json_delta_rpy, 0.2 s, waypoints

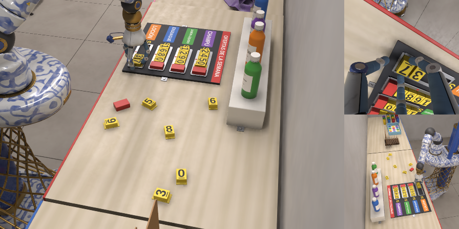R 366 358 37, -1 -1 -100, 2 100 -1, 48, tips 0 -39 146, 26 12 149, -26 12 150. Base. Camera 791 -866 945, -16 71 -68, 98 22 0

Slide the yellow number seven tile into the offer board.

{"arm": {"position": {"x": 0.0, "y": 0.0, "z": -0.6}, "grip": 0.23, "thumb": {"thumb_x": 0.0, "thumb_y": 0.2, "thumb_z": 0.0}, "index": {"index_x": -11.7, "index_y": -2.6, "index_z": -2.8}, "middle": {"middle_x": 11.6, "middle_y": -2.0, "middle_z": -3.6}}, "base": {"forward": 0.1, "left": 0.0, "turn_left": 0.0}}
